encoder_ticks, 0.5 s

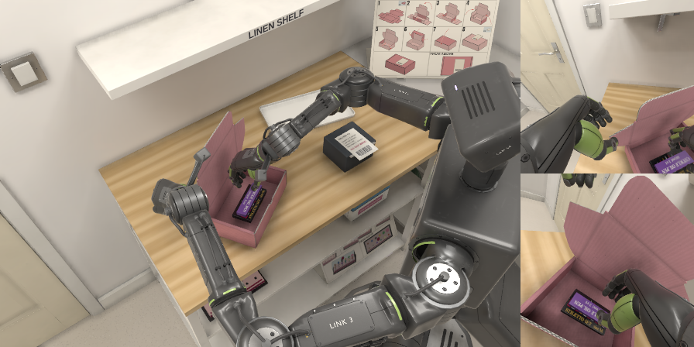R joints 84 19 -84 95 49 -82 74, 544 -3 894, 0 2 -100, 100 5 0, 28, tips 16 27 123, 21 69 125, 4 71 125, -12 69 121, -27 71 109. L joints 93 47 -80 87 84 -56 53, 615 166 1016, 2 -50 -86, -100 -3 0, 28, tips 15 -26 124, 21 -69 125, 4 -69 125, -13 -69 121, -27 -70 109. Torso joints 342. Base. Camera 139 643 1846, 31 -56 -77, -90 -43 -6
3001,2269,1095,3133,2609,1110,2886,28,16,27,123,21,69,125,4,71,125,-12,69,121,-27,71,109,3107,2585,1136,3033,3007,1411,2654,28,15,-26,124,21,-69,125,4,-69,125,-13,-69,121,-27,-70,109,342,0,0,2048

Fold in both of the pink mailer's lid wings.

2994,2603,1289,3212,2883,1275,2711,19,15,27,124,21,68,126,4,72,125,-12,69,121,-27,70,109,3108,2585,1137,3032,3008,1410,2652,28,15,-26,124,21,-69,125,4,-68,125,-13,-69,121,-28,-71,109,341,0,0,2048
